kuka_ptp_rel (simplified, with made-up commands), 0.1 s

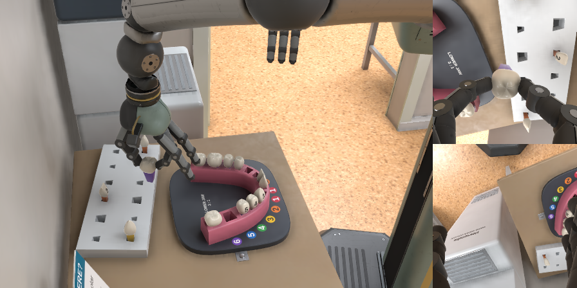R joints 118 12 -99 128 -70 20 118, 336 -2 271, 0 0 -100, 0 100 0, 126, tips 0 -75 145, 23 74 147, 0 74 147, -23 74 147. L joints 107 40 -125 90 -65 12 -45, 575 297 146, 1 0 -100, 100 -7 1, 24, tips 0 22 144, 23 -87 140, 0 -19 145, -23 -87 140. Torso joints 783. Camera 364 1017 790, 9 -77 -63, -99 -12 2

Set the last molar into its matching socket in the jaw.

R: PTP_REL {A1 -0.06, A2 -0.03, A3 -0.06, A4 -0.03, A5 0.02, A6 -0.08, A7 -0.02}
L: PTP_REL {A1 0.40, A2 3.94, A3 0.70, A4 5.30, A5 -1.03, A6 -2.46, A7 -6.89}
L: GRIP(9.4)
L: SET_index({index_x 0.0, index_y 1.9, index_z 0.9})
L: SET_ring({ring_x 0.0, ring_y 1.9, ring_z 0.9})
